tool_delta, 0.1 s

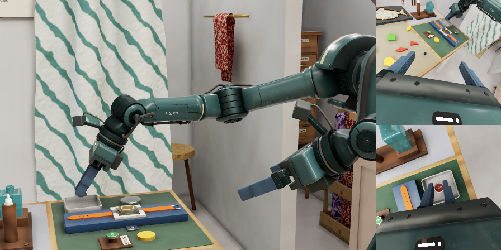R -247 382 1231, -53 85 -10, -16 1 99, 22. L 125 272 912, -71 48 52, 56 -8 83, 110. Base. Camera 433, 0 19 98, 100 1 0

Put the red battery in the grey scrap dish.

R497500503500500500492 L500500500 B500500500
